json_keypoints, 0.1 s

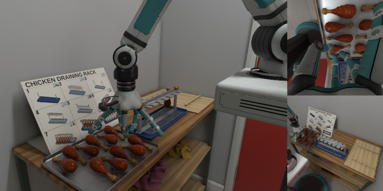R 420 281 906, 0 -1 -100, 57 -82 1, 24, tips 0 -20 147, 112 -36 129, 12 16 147, -12 16 146, -112 -37 130. Base. Camera 0 747 1234, 57 -76 -30, -79 -61 2
{"arm": {"points": [420.7, 282.3, 1026.4, 407.9, 299.1, 906.2, 433.0, 262.7, 906.6], "thumb": [0.0, -20.4, 146.6], "index": [112.3, -36.3, 129.2], "middle": [11.8, 16.3, 147.1], "ring": [-11.5, 16.1, 146.5], "little": [-112.1, -36.7, 129.6]}, "base": [0.0, 0.0, 0.000]}

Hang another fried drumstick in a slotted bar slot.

{"arm": {"points": [406.5, 338.4, 1013.3, 399.1, 358.9, 893.2, 413.2, 316.9, 893.3], "index": [111.6, -36.8, 129.8], "middle": [11.5, 17.0, 147.5], "ring": [-11.6, 16.4, 146.6], "little": [-112.4, -36.7, 129.4]}, "base": [0.0, -0.2, 0.000]}
